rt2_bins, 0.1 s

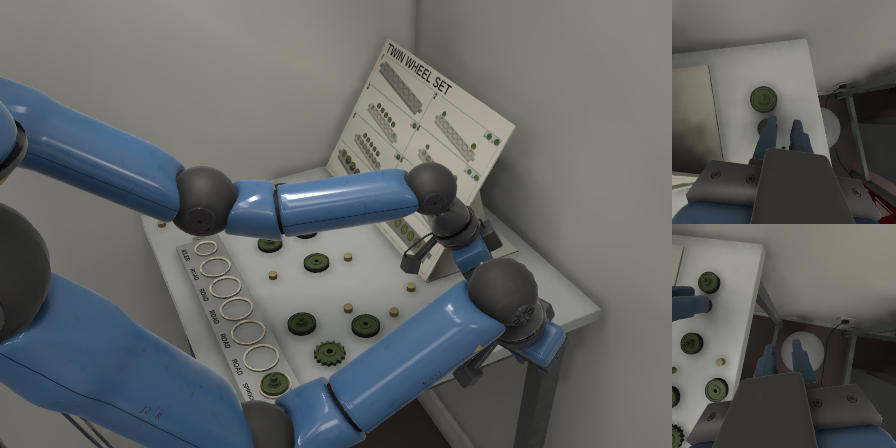R 668 -258 878, 48 13 -87, 26 -97 0, 24. L 741 -91 852, 45 -21 -87, -42 -91 0, 22. Base. Camera 131 -712 1596, 38 71 -59, 87 -49 -4

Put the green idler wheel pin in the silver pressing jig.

0 128 128 128 128 128 128 189 129 129 129 128 128 129 195 128 128 128
